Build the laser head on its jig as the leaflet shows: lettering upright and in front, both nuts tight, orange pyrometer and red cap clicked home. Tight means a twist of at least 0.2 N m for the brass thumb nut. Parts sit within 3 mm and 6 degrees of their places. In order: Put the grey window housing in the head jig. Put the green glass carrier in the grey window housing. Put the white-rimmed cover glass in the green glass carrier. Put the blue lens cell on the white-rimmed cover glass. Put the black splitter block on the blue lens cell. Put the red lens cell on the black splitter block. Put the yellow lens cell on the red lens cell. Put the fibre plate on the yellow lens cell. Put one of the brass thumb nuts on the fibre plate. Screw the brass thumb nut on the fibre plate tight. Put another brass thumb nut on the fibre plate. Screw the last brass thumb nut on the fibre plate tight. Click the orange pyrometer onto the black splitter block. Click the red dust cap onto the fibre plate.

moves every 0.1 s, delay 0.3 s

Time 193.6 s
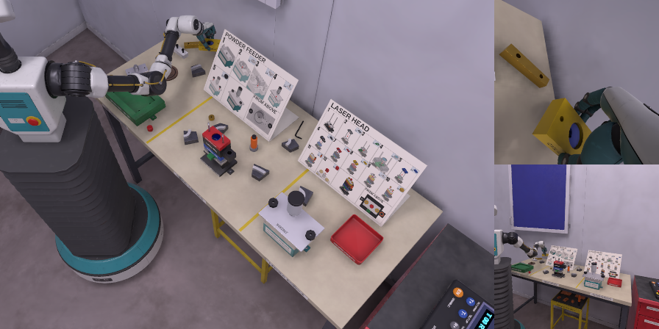C556 R458842651538593497508500600050t516515624i524579626m507579625r490542556l478542551e407816559

R501441494500502500500
R501441494
R501440494500501500500
R501442494500501500500
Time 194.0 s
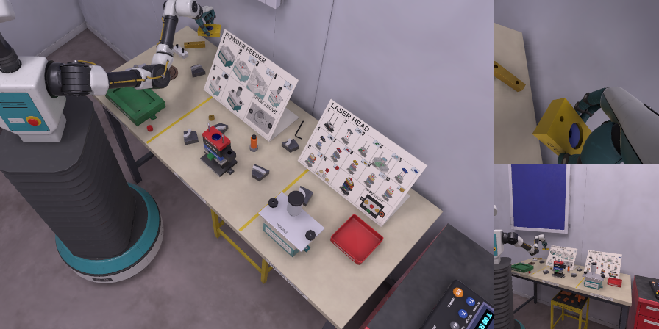C556 R459822649538593497509500600050t516515624i524579626m506579625r490542556l478542551e410810561

R501445494
R502452492500502500500
R505464487500503500500
R508476483500504500500
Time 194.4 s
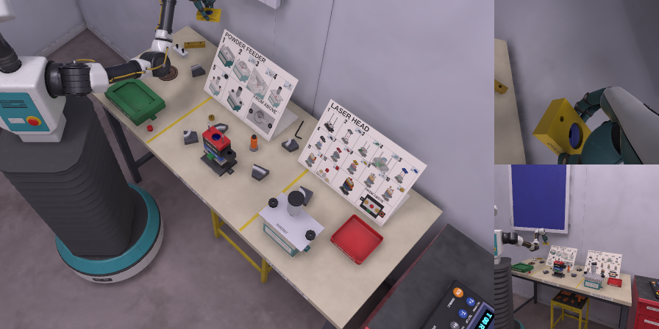C556 R460797647537593496511500599050t516515624i524579626m506579625r490542556l478542551e410796570

R506488486
R502494492
hold
hold
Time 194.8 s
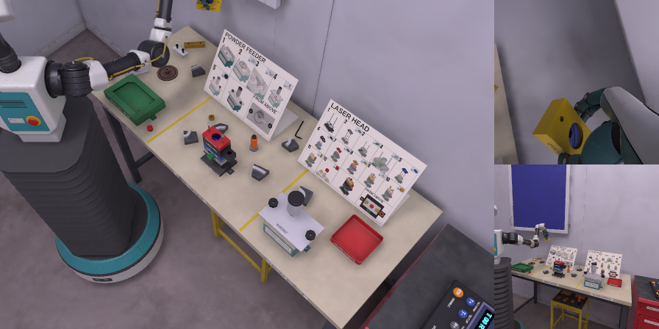C556 R463785642537593494515500599050t516515624i524579626m506579625r490542556l478542551e412791571

hold
hold
B498500497
B493502487
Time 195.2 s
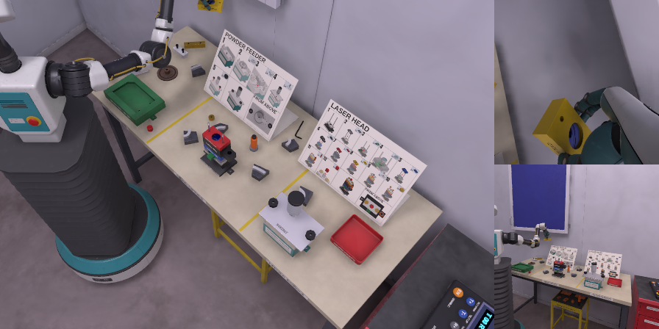C556 R463784642537593494515500599050t516515624i524579626m506579625r490542556l478542551e412791571

B486504473
R498495495 B478505459
B472507448
B467509438
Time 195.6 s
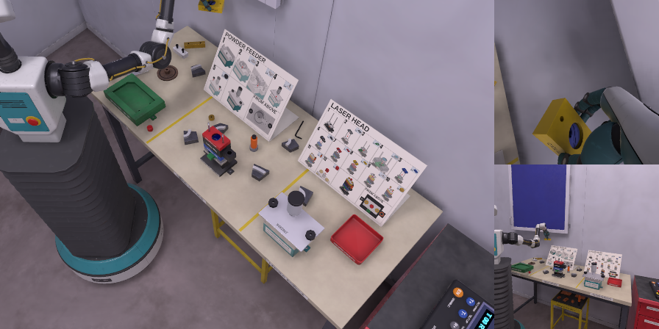C556 R467785637536593493518501598050t516515624i524579626m506579625r490542556l478542551e414791563

B463510431
B462510429
B462511428
B464510430
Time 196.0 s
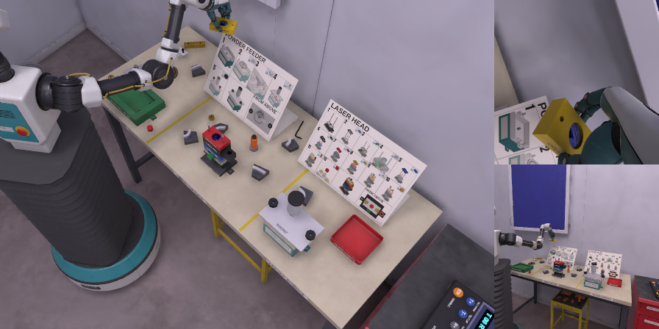C556 R482784595535593487534500594050t516515624i524579626m506579625r490542556l478542551e419791530

B466509435
B471508444
B476507454
B483504467
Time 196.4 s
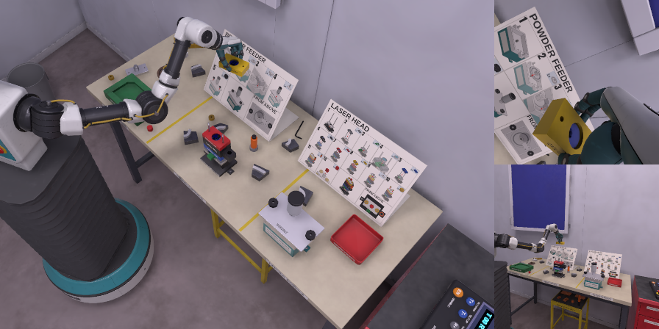C556 R491784540531593480553500585050t516515624i524579626m506579625r490542556l478542551e415791492

B489502481
hold
hold
hold
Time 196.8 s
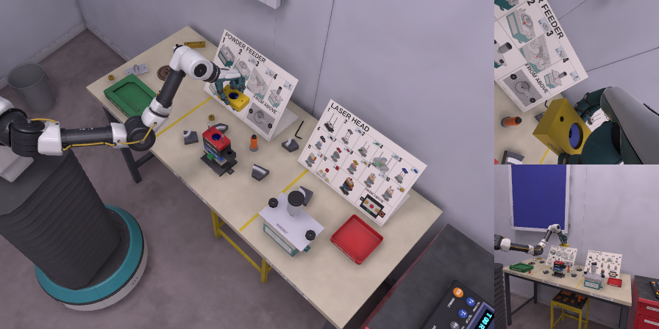C556 R491784509529593477563500578050t516515624i524579626m506579625r490542556l478542551e412791475

hold
hold
hold
hold
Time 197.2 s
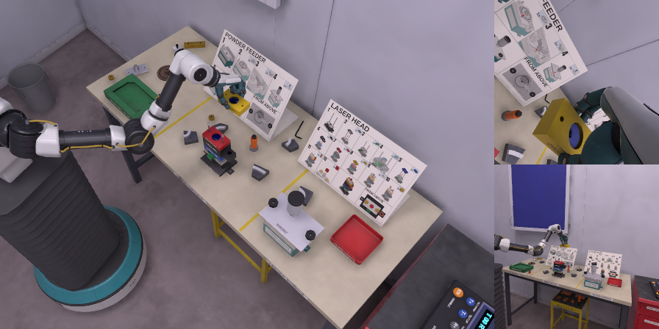C556 R492785508528593476564500577050t516515624i524579626m506579625r490542556l478542551e411791473

hold
hold
hold
hold
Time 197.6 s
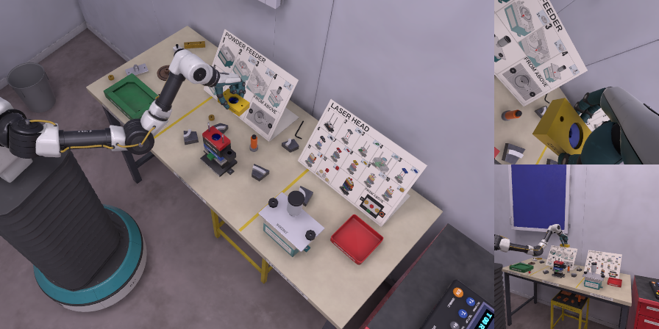C556 R491784507529593476564500577050t516515624i524579626m506579625r490542556l478542551e411791473

R497503489500503500500
R497511479500505499500
R497524476500505499500
R496533481500504500500
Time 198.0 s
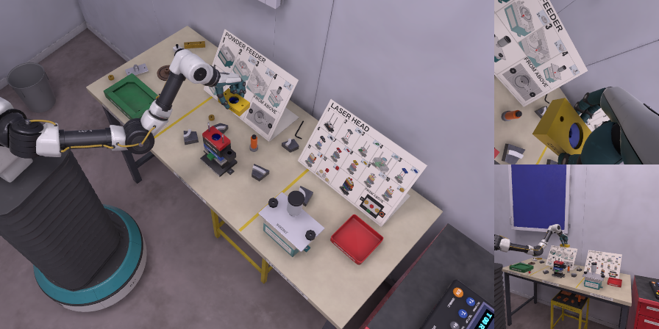C556 R491785507528593476564500577050t516515624i524579626m506579625r490542556l478542551e411792472

R495536486
R495533490500502500500t500534491m500482494r500501500
R496527491500502500500
R496521493
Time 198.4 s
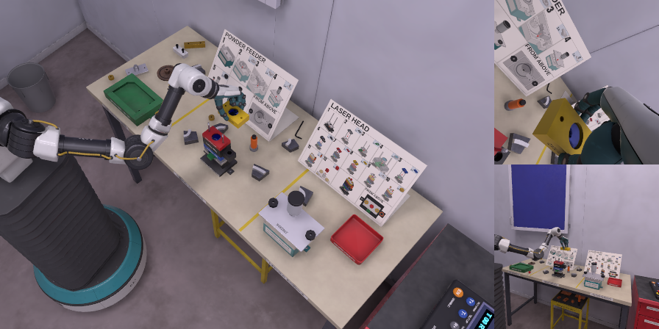C556 R491796499527593474569500572050t516515624i524579626m506579625r490542556l478542551e411800455

R497511495
hold
hold
hold
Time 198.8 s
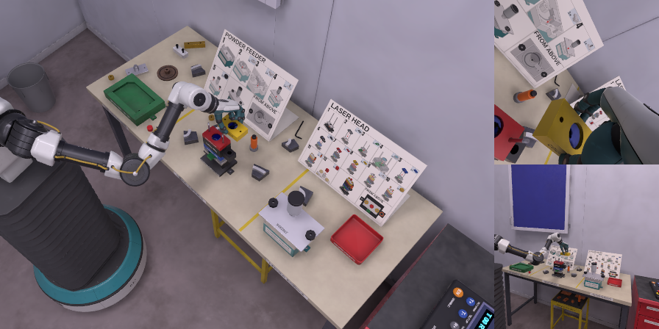C556 R490808496527593473570500571050t515515624i524579625m507580625r490543556l478542551e409803445

R488498506500501500500
R477500511500501501500t503534491
R470501514500501502500
R470501514500502502500
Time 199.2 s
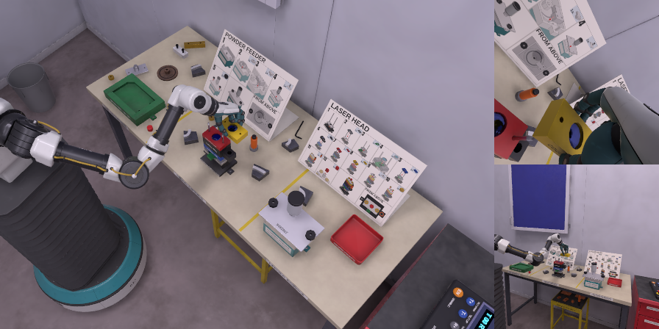C556 R490808495526593473571500571050t514515624i524579625m507580625r490543556l478542551e409803445

R474501512
R478501511500501501500
R485503507
R490505504500500501500
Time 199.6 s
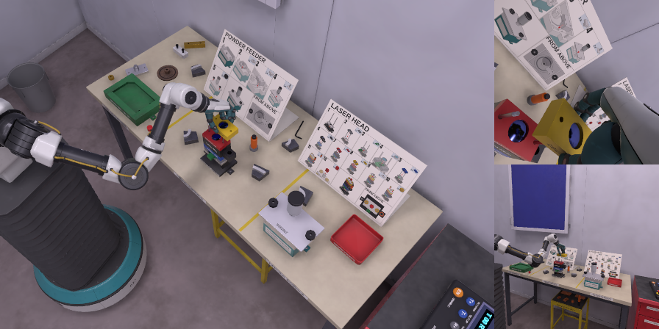C556 R479810501524593473572501569050t515515624i524579625m507579625r490543556l478542551e406808447

R495504501
hold
R498497500
hold
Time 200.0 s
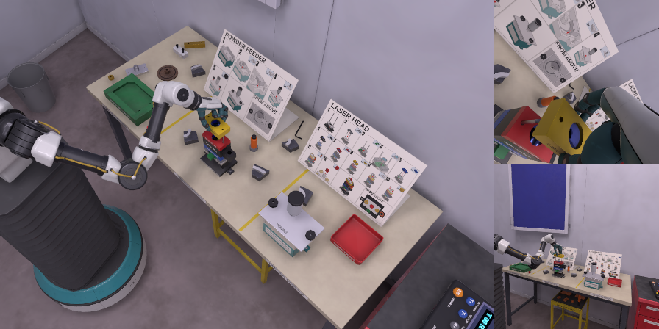C556 R474812503523593473572502569050t515515624i524579625m507579625r490543556l478542551e405810447

hold
R498497500
R499498500500500501500
R499500500
R499501500
R498502500
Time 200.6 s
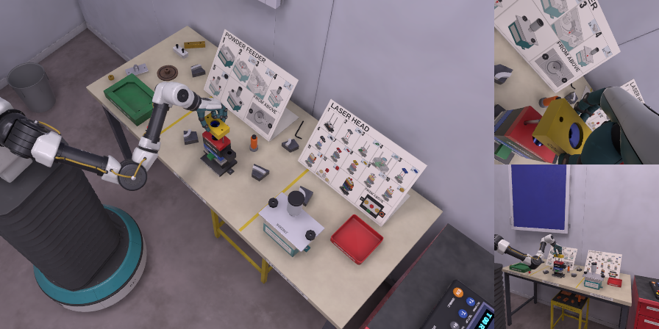C556 R473813504523594473572502569050t515515624i524579625m507579625r490543556l478542551e405811447

R499503500
R500503500
R500503500
R499502500t504534491
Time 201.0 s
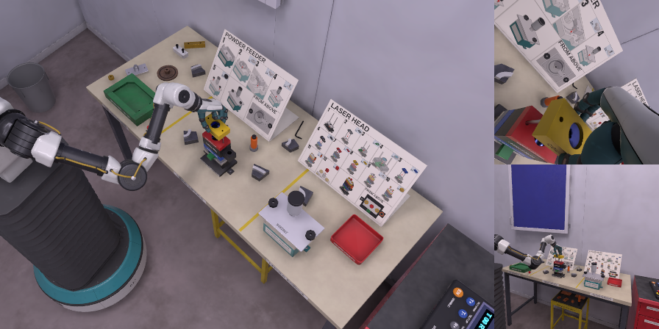C556 R474815504522594473572503569050t515515624i524579625m507579625r490543556l478542551e405811447

R498503500500500498500
R497503500500500496500
R495503500500500495500
hold
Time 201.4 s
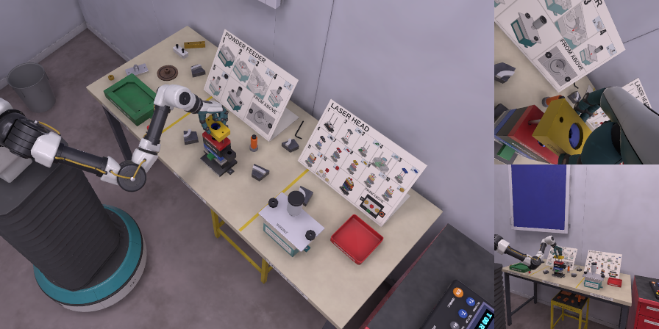C556 R474817504522594473572503569050t515514624i524579625m508579625r490543556l478542551e404812447

hold
R498498500
R498506500
R498515500
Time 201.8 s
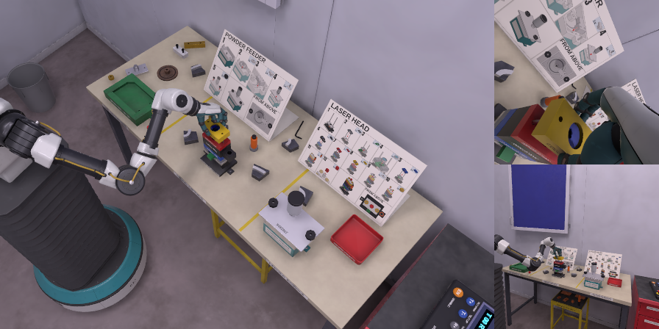C556 R473819504527593473572499569050t516514625i524579625m508579625r490543556l478542551e403813444

R498518500
R498514499501500500500
R498506500
R498500500
